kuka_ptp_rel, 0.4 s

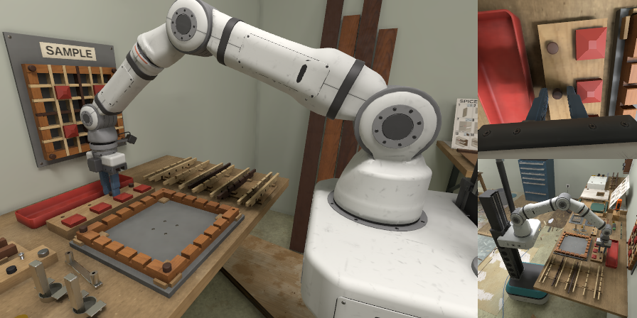R joints 3 61 66 0 52 96, 744 -31 33, 0 0 -100, -99 14 0, 30. Torso joints 530. Base. Camera 163 481 361, 31 -90 -31, -94 -33 1

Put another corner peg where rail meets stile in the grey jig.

PTP_REL {A1 -0.01, A2 0.11, A3 -0.11, A4 -0.02, A5 0.06, A6 0.03}
GRIP(1.5)
